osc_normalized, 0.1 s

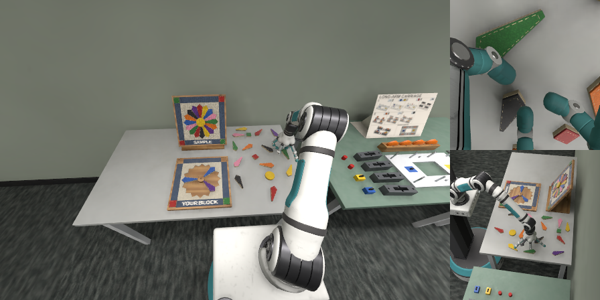R 648 -224 55, 0 0 -100, -22 98 0, 39, tips 0 -28 132, 112 -37 129, 16 22 132, -16 23 133, -106 -34 135. Base. Camera 21 181 798, 66 -4 -75, -5 -100 0

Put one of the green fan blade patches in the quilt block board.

[0.017, -0.065, -0.025, -0.004, -0.004, 0.026, 0.50, 0.000, 0.000, 0.000, 0.000, 0.000, 0.000, 0.000, 0.000, 0.000, 0.000, 0.000, 0.000, 0.000, 0.000, 0.000, 0.000, 0.000, 0.000]
